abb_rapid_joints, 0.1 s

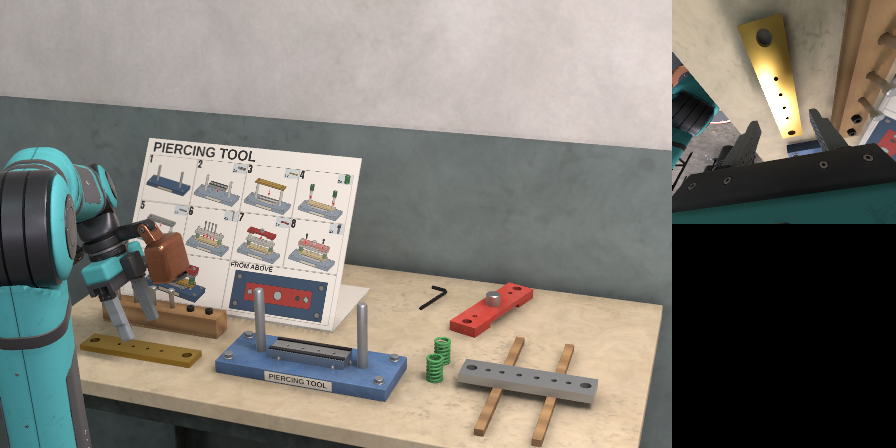R joints -30 -16 125 -18 80 121, 426 135 56, 3 -34 -94, 100 7 0, 68. Camera -814 -769 776, 86 38 -35, 40 -92 -1
MoveAbsJ [-30.3,-15.7,125.2,-18.1,79.9,121.0], vmax, fine, tool0;
g_MoveTo 67.9;

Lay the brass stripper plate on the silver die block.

MoveAbsJ [-30.3,-15.2,125.8,-17.5,78.5,121.2], vmax, fine, tool0;
